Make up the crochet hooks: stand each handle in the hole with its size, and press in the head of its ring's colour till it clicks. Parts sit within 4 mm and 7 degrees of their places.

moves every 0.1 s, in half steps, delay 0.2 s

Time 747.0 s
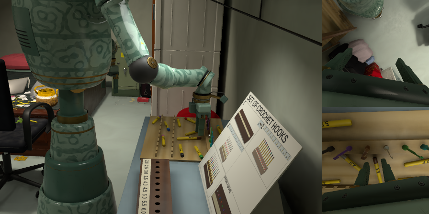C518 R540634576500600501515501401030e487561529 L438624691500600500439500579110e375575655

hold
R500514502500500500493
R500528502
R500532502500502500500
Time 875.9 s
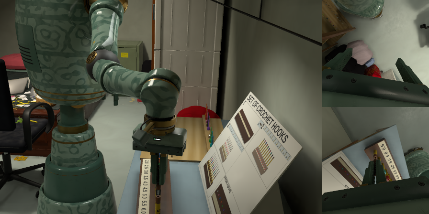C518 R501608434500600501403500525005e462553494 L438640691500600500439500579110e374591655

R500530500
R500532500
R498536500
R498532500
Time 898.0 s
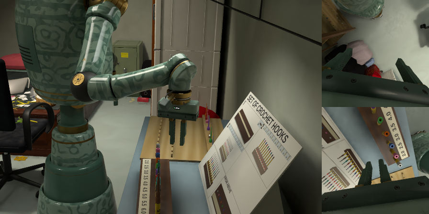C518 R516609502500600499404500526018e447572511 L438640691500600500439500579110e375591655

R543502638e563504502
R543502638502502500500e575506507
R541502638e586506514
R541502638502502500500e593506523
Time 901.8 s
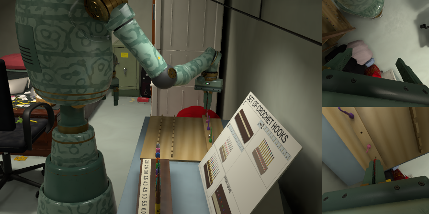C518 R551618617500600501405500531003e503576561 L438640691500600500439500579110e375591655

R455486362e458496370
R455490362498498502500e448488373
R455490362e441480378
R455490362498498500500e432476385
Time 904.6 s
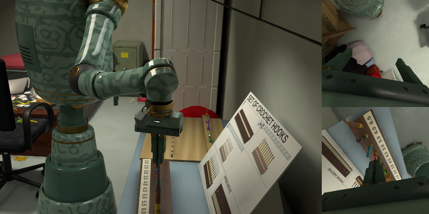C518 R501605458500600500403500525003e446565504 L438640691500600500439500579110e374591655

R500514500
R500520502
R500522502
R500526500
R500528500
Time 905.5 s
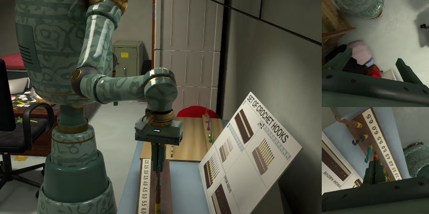C518 R501611458500600500403500525003e448567506 L438640691500600500439500579110e374590655

R498518498
R498508500e501506506
R498498500
R500490500
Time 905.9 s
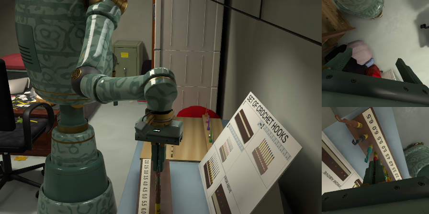C518 R501611458500600500403500525003e448567506 L438640691500600500439500579110e374591655

R500488500
hold
hold
R500500500
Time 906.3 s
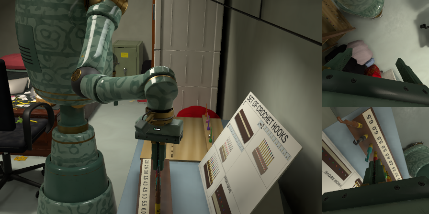C518 R501610458500600500403500525003e448567506 L438640691500600500439500579110e374590655

hold
R500504500
R500508500500500500514
R500508500
hold
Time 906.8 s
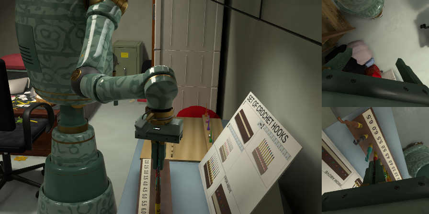C518 R501610458500600500403500525003e448567506 L438640691500600500439500579110e374590655

hold
R500498504
R504494516
R510490533
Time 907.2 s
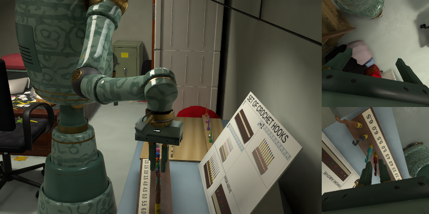C518 R501611458500600500403500525017e448567506 L438640691500600500439500579110e374590655

R523488570
R537490604e486518520
R546496627500502500500e493520521
R551502635e502516518
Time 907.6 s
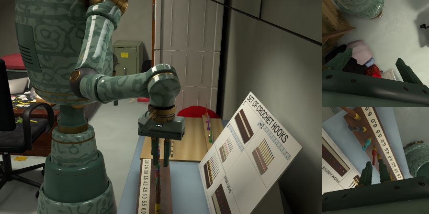C518 R504609468500600500403500525017e445569509 L438640691500600500439500579110e374591655

R553506637502502500500e512512513
R553508637502502500512e523510509
R553508637502502500500e535510506
R553506637502502500500e545510505
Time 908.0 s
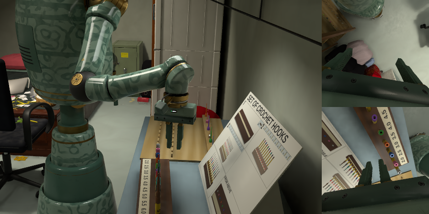C518 R515610496500600499404500526018e447572512 L438640691500600500439500579110e374591655

R553506637502504500500e557510507
R553506637e570510510
R553506637502502500500e579510517
R553506637502502500500e586510526
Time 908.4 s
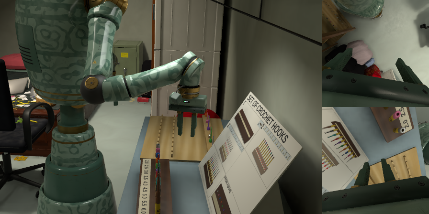C518 R525612524500600499404500529029e458574513 L438640691500600500439500579110e374591655

R553506637e597498522
R553506637502502500500e602494530
R553508635502504500500e599502552
R553510635e587514582
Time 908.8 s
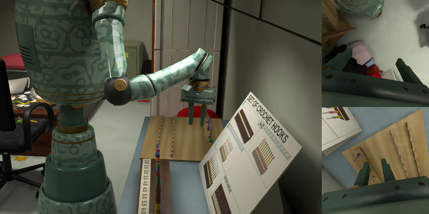C518 R535613548500600499404500530029e472575517 L438640691500600500439500579110e374591655

R550528629e563524603
R547548619e542526610
R533562591e521522590
R523562560e508516562
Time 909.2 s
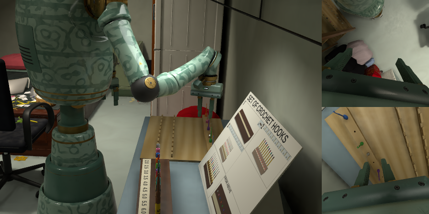C518 R546618578499600500405499531029e492578538 L438640691500600500439500579110e374590655

R512546533
R506526515
R502510504
R502504500
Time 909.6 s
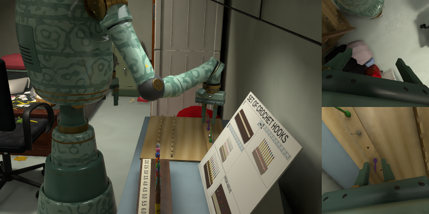C518 R550629590499600500405499531029e493580547 L438640691500600500439500579110e375591655

hold
hold
R500504498500502500500
R500508496
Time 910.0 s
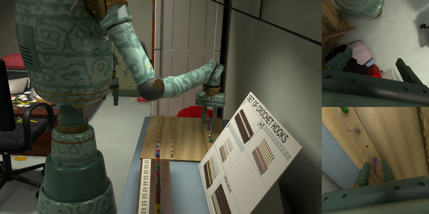C518 R551630590500600500405500531029e493581547 L438640691500600500439500579110e375591655

R500508496
R500502498500500500470
hold
hold
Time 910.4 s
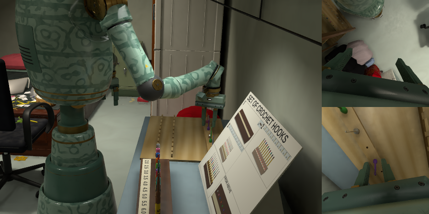C518 R551631590500600500405500532029e493581547 L438640691500600500439500579110e375591655

hold
R500498498
R500488498
R498472496
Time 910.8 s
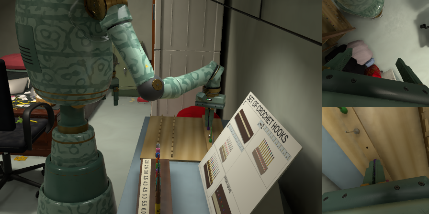C518 R551631590500600500405500532003e493581547 L438640691500600500439500579110e375591655

R491452477
R480442448
R463450410
R451466381500498500500e445484398
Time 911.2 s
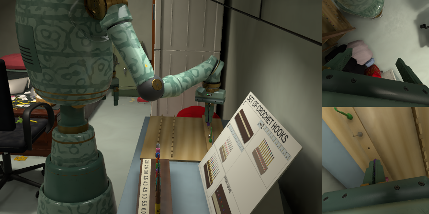C518 R549623585500600500405500532003e492580541 L438640691500600500439500579110e375591655

R446476368e429480396
R443478366e422476405
R445478366498498502500e417472417
R445480366498496502500e411472432
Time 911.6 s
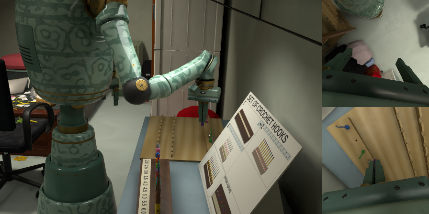C518 R538616559501600501405501531003e478576521 L438640691500600500439500579110e375591655

R445480366e409474447
R443480366498496500500e410476459
R443478364e414478470
R445480364e421478479
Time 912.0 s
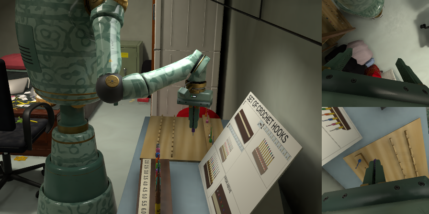C518 R527612532500600501404500529003e460571509 L438640691500600500439500579110e374591655

R445480364498498502500e432478486
R445480364e442480491
R443480364498496500500e451482494
R443480366e461482493
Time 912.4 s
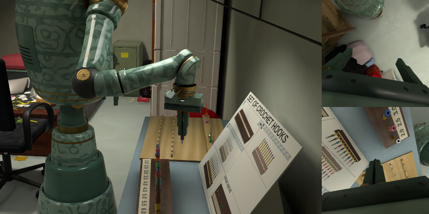C518 R516607504500600501404500527003e445566506 L438640691500600500439500579110e374591655

R444480368e475484493
R448484373e489488491
R457494394e497494494
R466504422e504500498
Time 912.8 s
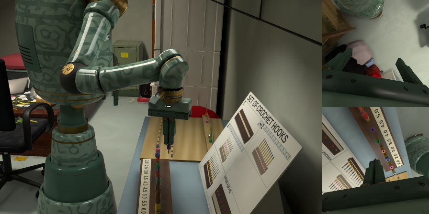C518 R505603478500600501403500526003e439563504 L438640691500600500439500579110e374591655

R480510454498498500500e506504503
R489512479e507506505
R495508493e504506503
hold
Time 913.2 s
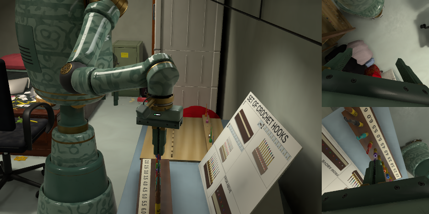C518 R501605466500600500403500525003e440564504 L438640691500600500439500579110e374590655

R500500500
hold
R500500500
R500508502
R502514502
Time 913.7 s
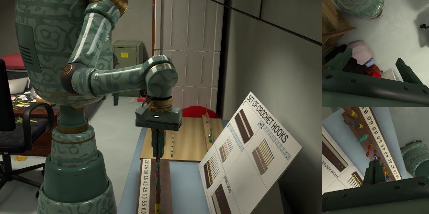C518 R501605466500600500403500525003e440564505 L438640691500600500439500579110e375591655

R500520502
R500520500
R500524500
R500528500
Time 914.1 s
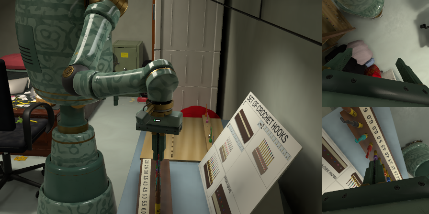C518 R501609466500600500403500525003e441566506 L438640691500600500439500579110e375591655

R500528500
R498528500
R498526500
R498524500
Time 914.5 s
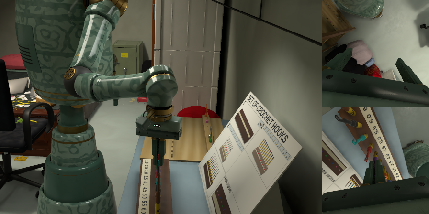C518 R501611466500600499403501525003e442567507 L438640691500600500439500579110e374591655

R500516500
R500504500e502504504
R500496500
R498488500
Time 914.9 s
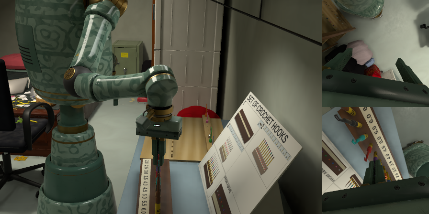C518 R501611466500600500403500525003e442567507 L438640691500600500439500579110e374591655

R498488500
hold
R500498500
hold
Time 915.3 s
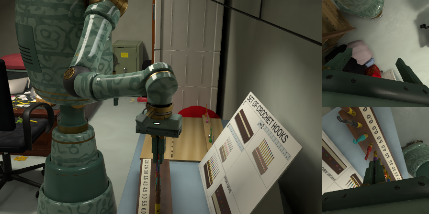C518 R501610466500600500403500525003e442567507 L438640691500600500439500579110e374591655

R500500500
R500504500
R500508500500500500515
hold
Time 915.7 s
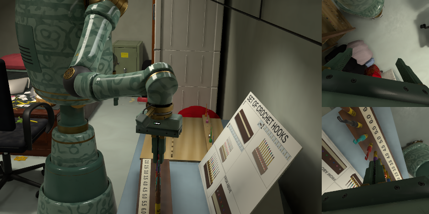C518 R501610466500600500403500525003e442567507 L438640691500600500439500579110e374591655

hold
hold
R500498502
R504494514
R512490531
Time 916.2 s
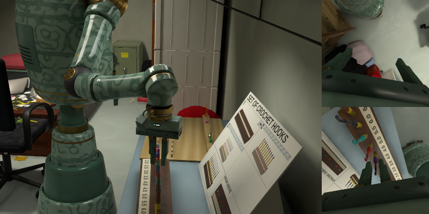C518 R501611467500600500403500525018e442567507 L438640691500600500439500579110e374591655

R528490563e499504504
R544492593e505508505
R556498612502502500500e515510506
R563504619502504500512e529510505
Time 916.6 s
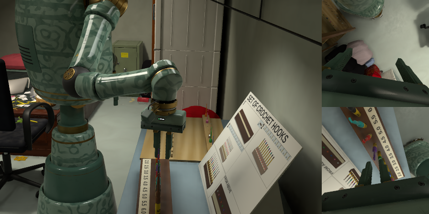C518 R506609478500600500403500525018e441568508 L438640691500600500439500579110e374591655

R567508623e541510503
R567510623502504500500e551512502
R567510623e561512505
R567510621502504500500e569512508
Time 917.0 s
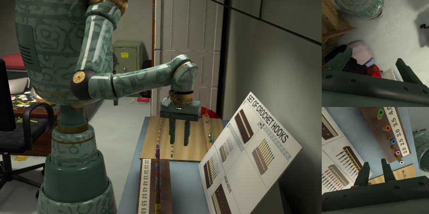C518 R519611503500600500404500528030e448570509 L438640691500600500439500579110e374591655

R567508621e578510513
R567508623500504500500e585510520
R567510623e590512531
R567516621502504500500e588516544
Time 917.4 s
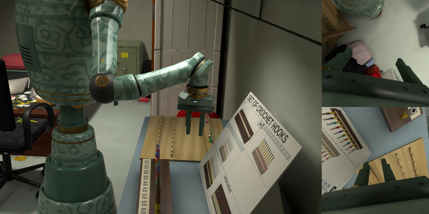C518 R533613528500600500405500530030e464572512 L438640691500600500439500579110e374591655

R560536614e574526563
R553554602e556532576
R538562578
R524558551
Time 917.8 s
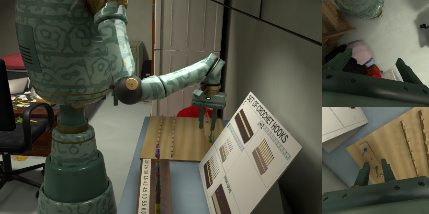C518 R545620551499600500405499532030e480577523 L438640691500600500439500579110e374591655

R511542527
R506524513
R502510504500500498500
hold
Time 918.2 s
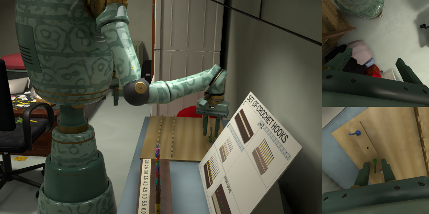C518 R549629559499600500405499532030e482580531 L438640691500600500439500579110e375591655

hold
hold
hold
R500504500
R502508502
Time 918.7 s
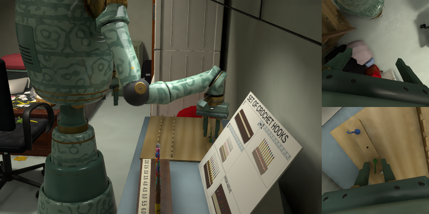C518 R549630559500600500405500532030e482580531 L438640691500600500439500579110e375591655

hold
R500502500500500500470
hold
hold
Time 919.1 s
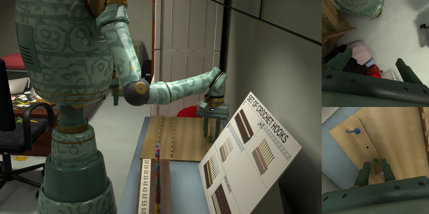C518 R549631559500600500405500532019e482580531 L438640691500600500439500579110e375591655

hold
R500498500
R500488500
R498474498
R490454481
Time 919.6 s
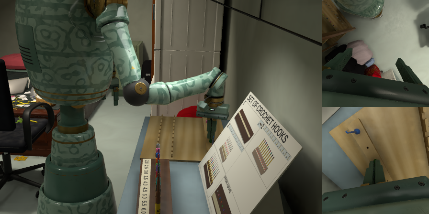C518 R549631559500600500405500532002e482580531 L438640691500600500439500579110e375591655

R477440459e481486462
R457448427e457484445
R441464398500498500500e431480434
R433474383e417478434
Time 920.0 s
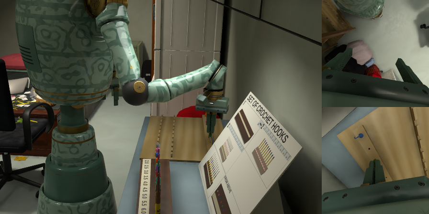C518 R546621553501600500405500532002e478578523 L438640691500600500439500579110e374590655

R431476380500496502500e415476444
R431478380e414476456
R431478380498496502500e417476466
R431478380e420478475
